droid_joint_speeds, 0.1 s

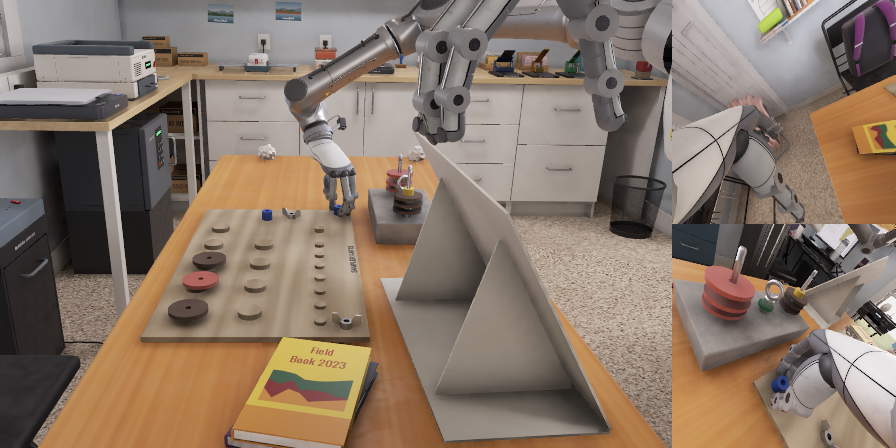R joints 61 77 -95 59 147 -80 -130, 485 -609 26, 0 1 -100, -26 97 1, 28, tips 15 28 134, 25 73 136, 7 73 136, -11 43 71. L joints 62 65 -31 120 65 -98 57, 638 283 388, 0 0 -100, -100 0 0, 104, tips 9 10 133, 25 -112 135, 6 -113 135, -11 -113 131. Torso joints 654. Base. Camera 864 626 453, -27 -90 -34, -96 28 2

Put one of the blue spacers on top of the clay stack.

[0.00, 0.00, 0.00, 0.00, 0.00, 0.00, 0.00, 0.77, 0.010, 0.043, 0.000, 0.000, -0.040, 0.000, 0.000, -0.046, -0.001, 0.000, 0.000, 0.000, 0.00, 0.00, 0.00, 0.00, 0.00, 0.00, 0.00, 0.00, 0.000, 0.000, 0.000, 0.000, 0.000, 0.000, 0.000, 0.000, 0.000, 0.000, 0.000, 0.000, 0.000, 0.000, 0.000, 0.00]
